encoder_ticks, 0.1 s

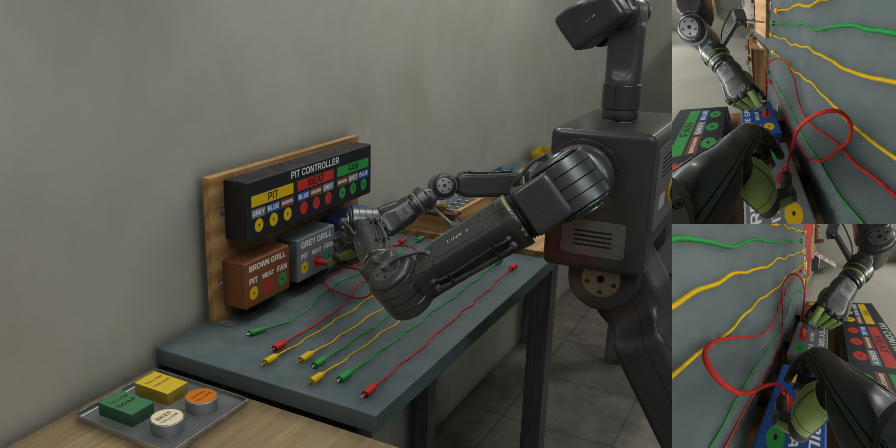R joints 49 45 -57 87 78 -33 -80, 623 -190 65, 74 -3 -67, 4 100 0, 9, tips 17 30 107, 18 64 107, 6 43 74, -10 40 63, -22 40 56. L joints 50 21 -59 85 45 -41 -54, 617 1 68, 74 0 -67, -1 100 0, 9, tips 17 -30 107, 18 -64 108, 6 -43 74, -10 -41 65, -21 -39 59. Torso joints 468. Base. Camera -276 1438 653, 50 -82 -28, -85 -52 0
2604,2563,1403,3032,2937,1671,1133,9,17,30,107,18,64,107,6,43,74,-10,40,63,-22,40,56,2622,2292,1379,3013,2565,1582,1436,9,17,-30,107,18,-64,108,6,-43,74,-10,-41,65,-21,-39,59,468,0,0,2048

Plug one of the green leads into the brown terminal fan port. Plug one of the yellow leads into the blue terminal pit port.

2580,2593,1418,3133,2732,1657,1392,9,17,30,106,17,65,107,6,44,74,-10,39,64,-22,40,58,2584,2358,1400,3164,2519,1521,1512,9,17,-30,107,17,-65,108,6,-43,74,-10,-40,67,-21,-39,59,468,-1,0,2048
